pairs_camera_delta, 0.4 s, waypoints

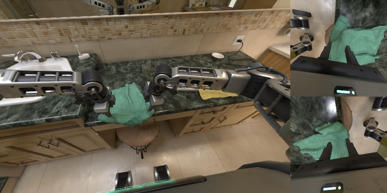R 18 44 523, -22 57 79, 25 81 -52, 44. L -176 69 502, -2 56 83, -7 -83 56, 44. Base. Head -8 50. Camera 519, 0 -64 -77

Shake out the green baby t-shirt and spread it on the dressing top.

R: position x=+8 y=-17 z=+0 rotation rx=+4.9 ry=-2.6 rz=-4.7 | L: position x=-9 y=-15 z=-2 rotation rx=+3.2 ry=+2.6 rz=+5.1 | base forward=+0 left=+0 turn_left=+0.0 | head pan=-0.1 tilt=+0.1
